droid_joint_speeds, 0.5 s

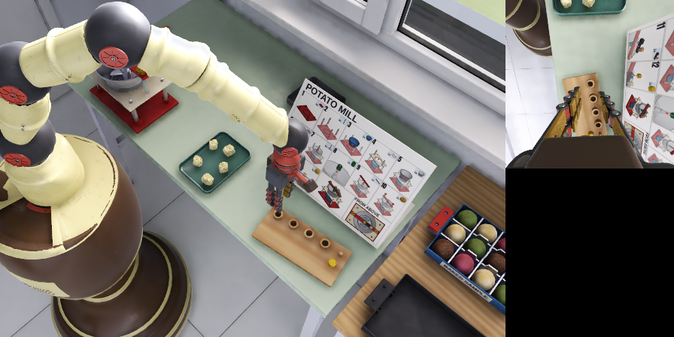R joints 72 20 34 84 1 43 -139, 213 -561 133, 1 2 -100, 91 -41 0, 36. Torso joints 184. Base. Camera -389 -692 1254, 50 18 -85, 33 -94 0

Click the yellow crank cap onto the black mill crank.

[0.24, 0.59, -0.21, -0.61, 0.00, 0.23, -0.24, 0.72, 0.000, 0.000, 0.000, 0.000]
